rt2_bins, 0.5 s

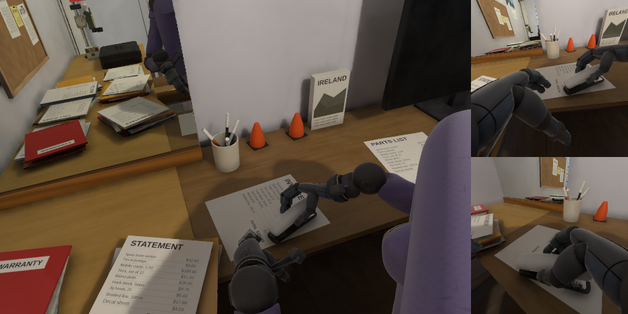R 436 -257 58, 34 57 -75, 87 -50 2, 29, tips 16 15 106, 26 60 106, 7 60 106. L 432 -100 84, -22 -49 -84, -88 48 -4, 83, tips 17 11 104, 26 -92 107, 7 -92 107. Camera 269 265 668, 41 -68 -61, -88 -46 -8

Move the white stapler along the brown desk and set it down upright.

0 128 128 119 128 128 128 211 128 128 128 128 128 128 128 128 128 128 128 128 128 128 128 0 128 128 128 128 128 128 128 128 128
